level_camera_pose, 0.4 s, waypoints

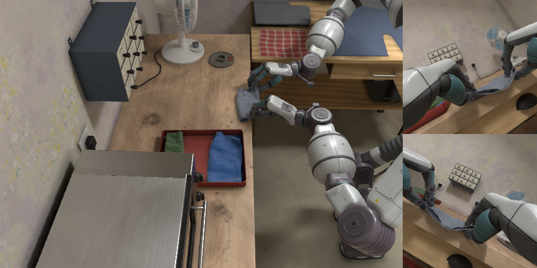R 185 1008 1184, -74 65 -17, -66 -75 -3, 8, tips 22 41 153, 30 68 155, 6 70 155. L 175 1003 1025, -68 65 34, 63 76 -19, 0, tips 22 -47 154, 33 -62 155, 6 -61 154. Base. Camera 1855, -3 74 67, 100 4 0
R546752546426565483434425497008t500500500i500500500m500500500 L544751506432565534563576481000t500500500i500500500m500500500 B500500500

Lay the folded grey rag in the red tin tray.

R547753546426565483434425497000t500508500i500493499m500492500 Lt503476490i496517492m500506497
